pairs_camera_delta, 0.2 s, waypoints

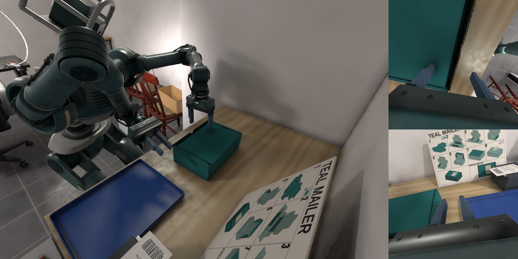R -97 61 593, 72 62 -31, -63 41 -66, 30. L 27 -25 783, 3 84 54, -79 -31 53, 85. Base. Camera 512, 1 -83 -56

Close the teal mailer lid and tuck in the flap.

R: position x=+0 y=+17 z=-25 rotation rx=-4.5 ry=-2.5 rz=+10.4 grip=+2 | L: position x=+5 y=-14 z=-15 | base forward=+0 left=+0 turn_left=+0.0
